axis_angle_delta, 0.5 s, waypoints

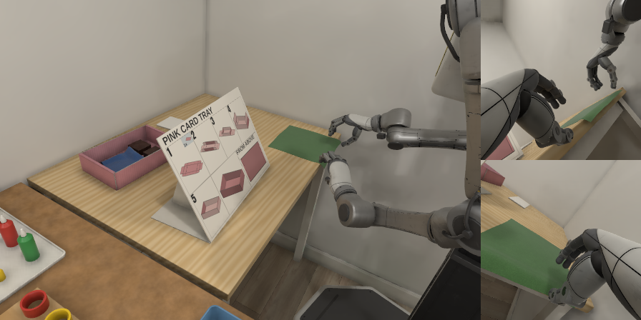R 440 -259 44, 43 5 -90, 89 10 44, 47, tips 14 20 134, 25 82 136, 7 83 135, -12 83 131. L 347 -37 37, 68 -52 -52, -41 31 -86, 46, tips 14 -20 134, 25 -82 135, 7 -82 135, -11 -83 131. Base. Camera -31 847 630, 56 -63 -54, -71 -70 7

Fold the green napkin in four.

right position: -2.9 -5.4 -2.5; rotation: 0.12 -0.99 0.01 28.2; gripper: 4.7; thumb: 0.0 0.0 0.0; index: 0.0 0.0 0.0; middle: 0.0 0.0 0.0; ring: 0.0 0.0 0.0
left position: 2.1 -5.0 -2.6; rotation: -0.25 -0.27 -0.93 2.9; gripper: 4.6; thumb: 0.0 -0.1 0.0; index: 0.0 0.0 0.0; middle: 0.0 0.1 0.0; ring: 0.0 0.0 0.0
base: 0.0 0.0 0.0
